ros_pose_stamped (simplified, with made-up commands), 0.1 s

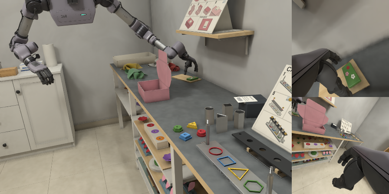R 280 -234 973, 3 19 -98, 81 57 14, 47, tips 15 16 124, 23 77 125, 5 78 125, -14 78 122, -35 78 109. L 253 745 871, -7 1 -100, 21 -98 -2, 91, tips 15 6 124, 25 -100 126, 5 -100 125, -11 -40 66, -27 -37 59. Base. Camera 1798 -161 1318, -89 31 -33, 36 93 -8
right_pose: {position: {x: 0.2804, y: -0.2342, z: 0.9732}, orientation: {x: -0.454, y: -0.885, z: -0.093, w: 0.029}}
right_gripper: {position: 0.0467}
right_thumb: {thumb_x: 0.0149, thumb_y: 0.0159, thumb_z: 0.1242}
right_index: {index_x: 0.0232, index_y: 0.0774, index_z: 0.1254}
right_middle: {middle_x: 0.0050, middle_y: 0.0778, middle_z: 0.1252}
right_ring: {ring_x: -0.0136, ring_y: 0.0780, ring_z: 0.1217}
right_little: {little_x: -0.0346, little_y: 0.0784, little_z: 0.1095}
left_pose: {position: {x: 0.2535, y: 0.7451, z: 0.8710}, orientation: {x: -0.993, y: -0.108, z: 0.036, w: 0.008}}
left_gripper: {position: 0.0912}
left_thumb: {thumb_x: 0.0147, thumb_y: 0.0062, thumb_z: 0.1242}
left_index: {index_x: 0.0254, index_y: -0.1001, index_z: 0.1255}
left_middle: {middle_x: 0.0050, middle_y: -0.0999, middle_z: 0.1255}
left_ring: {ring_x: -0.0113, ring_y: -0.0396, ring_z: 0.0655}
left_little: {little_x: -0.0270, little_y: -0.0375, little_z: 0.0594}
base: {forward: 0.0000, left: 0.0000, turn_left: 0.000}

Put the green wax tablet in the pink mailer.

right_pose: {position: {x: 0.2809, y: -0.2341, z: 0.9733}, orientation: {x: -0.454, y: -0.885, z: -0.094, w: 0.030}}
right_gripper: {position: 0.0469}
right_thumb: {thumb_x: 0.0149, thumb_y: 0.0157, thumb_z: 0.1242}
right_index: {index_x: 0.0236, index_y: 0.0774, index_z: 0.1254}
right_middle: {middle_x: 0.0050, middle_y: 0.0781, middle_z: 0.1251}
right_ring: {ring_x: -0.0138, ring_y: 0.0781, ring_z: 0.1217}
right_little: {little_x: -0.0351, little_y: 0.0788, little_z: 0.1094}
left_pose: {position: {x: 0.2549, y: 0.7447, z: 0.8700}, orientation: {x: -0.994, y: -0.108, z: 0.035, w: 0.010}}
left_gripper: {position: 0.0917}
left_thumb: {thumb_x: 0.0147, thumb_y: 0.0072, thumb_z: 0.1242}
left_index: {index_x: 0.0257, index_y: -0.1001, index_z: 0.1255}
left_middle: {middle_x: 0.0050, middle_y: -0.1000, middle_z: 0.1255}
left_ring: {ring_x: -0.0115, ring_y: -0.0396, ring_z: 0.0656}
left_little: {little_x: -0.0273, little_y: -0.0374, little_z: 0.0595}
base: {forward: 0.0001, left: -0.0001, turn_left: 0.000}
